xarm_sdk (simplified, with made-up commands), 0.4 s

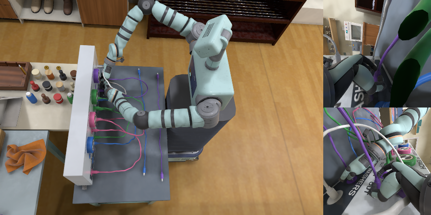R 584 -96 161, 57 0 -82, 0 100 0, 6, tips 17 25 91, 17 51 92, 6 38 53. L 585 -84 47, 58 -9 -81, 0 99 -10, 8, tips 16 -24 90, 15 -51 92, 6 -38 53. Base. Camera 413 653 1382, -13 -42 -90, -99 5 12
right.set_servo_cartesian([583.9, -96.2, 160.9, -179.9, 34.8, -179.9])
right.set_gripper_position(67)
right.move_thumb(16.6, 25.4, 90.6)
right.move_index(17.1, 51.1, 92.2)
right.move_middle(5.8, 37.8, 52.6)
left.set_servo_cartesian([584.8, -83.6, 46.9, -172.7, 34.9, -176.0])
left.set_gripper_position(82)
left.move_thumb(16.3, -24.2, 90.0)
left.move_index(15.1, -50.9, 91.5)
left.move_middle(5.6, -38.2, 52.5)
base.move(0.0, 0.0, 0.0)

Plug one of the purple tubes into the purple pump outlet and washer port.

right.set_servo_cartesian([571.4, -97.3, 162.7, -180.0, 34.8, -180.0])
right.set_gripper_position(134)
right.move_thumb(14.6, 22.5, 89.8)
right.move_index(14.9, 57.1, 91.4)
right.move_middle(5.8, 37.8, 57.6)
left.set_servo_cartesian([572.4, -82.7, 48.1, -172.6, 34.9, -176.0])
left.set_gripper_position(132)
left.move_thumb(15.3, -22.2, 89.9)
left.move_index(14.1, -56.6, 91.2)
left.move_middle(5.6, -37.2, 56.5)
